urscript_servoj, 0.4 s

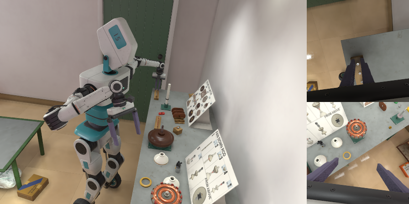R joints 113 71 -77 120 -88 106 -113, 425 -348 320, 39 -12 -91, -34 -94 -3, 128. L joints 93 111 -109 51 99 -77 50, 85 802 36, 0 0 -100, 94 34 0, 18. Torso joints 398. Base. Camera 857 -1131 1024, -33 81 -48, 89 43 11
servoj([1.9681, 1.2477, -1.3493, 2.1016, -1.5428, 1.8429, -1.9709]) # right
rq_move(0) # right
servoj([1.6278, 1.9340, -1.9047, 0.8974, 1.7278, -1.3405, 0.8684]) # left
rq_move(219) # left
set_torso([0.398])
set_base([0.000, 0.000, 0.0000])

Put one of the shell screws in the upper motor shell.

rq_move(255) # left
set_base([0.000, 0.000, -0.0002])
